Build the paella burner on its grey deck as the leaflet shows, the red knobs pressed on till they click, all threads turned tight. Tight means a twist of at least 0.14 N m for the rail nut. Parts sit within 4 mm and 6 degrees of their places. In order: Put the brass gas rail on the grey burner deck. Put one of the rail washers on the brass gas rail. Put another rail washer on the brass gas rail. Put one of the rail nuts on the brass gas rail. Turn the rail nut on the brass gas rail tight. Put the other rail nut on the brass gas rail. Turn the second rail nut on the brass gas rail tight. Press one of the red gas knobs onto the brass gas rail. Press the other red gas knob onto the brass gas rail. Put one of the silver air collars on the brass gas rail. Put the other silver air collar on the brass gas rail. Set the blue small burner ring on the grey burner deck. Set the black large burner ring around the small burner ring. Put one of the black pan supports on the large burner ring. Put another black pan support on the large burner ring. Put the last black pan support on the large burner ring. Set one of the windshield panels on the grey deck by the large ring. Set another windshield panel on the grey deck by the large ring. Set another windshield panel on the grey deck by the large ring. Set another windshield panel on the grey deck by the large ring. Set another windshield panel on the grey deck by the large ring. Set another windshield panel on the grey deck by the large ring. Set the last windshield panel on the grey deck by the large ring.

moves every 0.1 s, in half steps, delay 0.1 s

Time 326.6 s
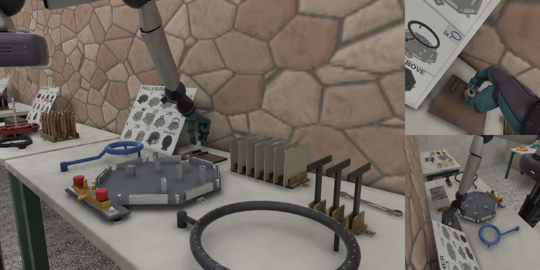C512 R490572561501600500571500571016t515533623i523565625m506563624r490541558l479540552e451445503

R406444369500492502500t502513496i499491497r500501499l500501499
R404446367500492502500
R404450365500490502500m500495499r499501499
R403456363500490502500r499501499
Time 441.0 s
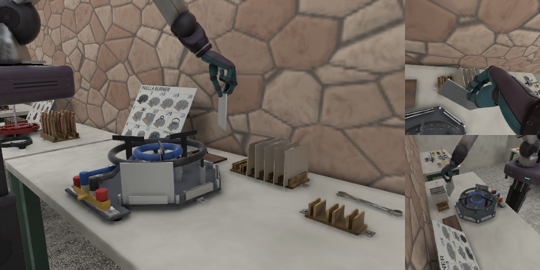C512 R514521509502600500599498512000t515541624i523553626m505554625r490543556l478542551e440402468

B487474516
B483464522
B479455528
B475448533
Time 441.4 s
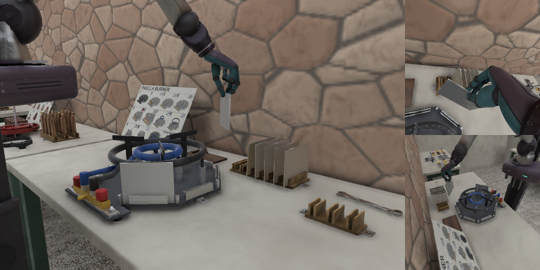C512 R517521506502600500599498517000t515541624i523553626m505554625r490543556l478542551e445402461

B473443536
B472441538
B472440538
Rt500517493 B473441537
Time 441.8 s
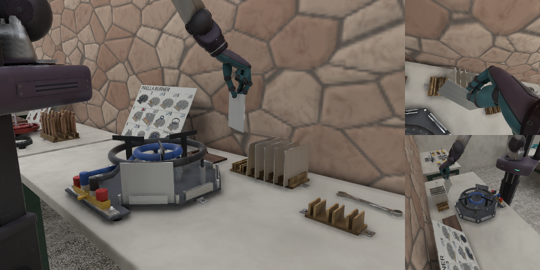C512 R525521498502600500596498527000t515541624i523553626m505554625r490543556l478542551e459402447

B475445534
B477451531
B480459526
B485468521
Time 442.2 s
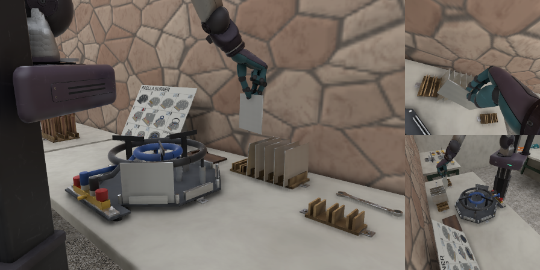C512 R535521492502600501593498537000t515541624i523553626m505554625r490543556l478542551e474402435

B490478514
B495488508
hold
hold
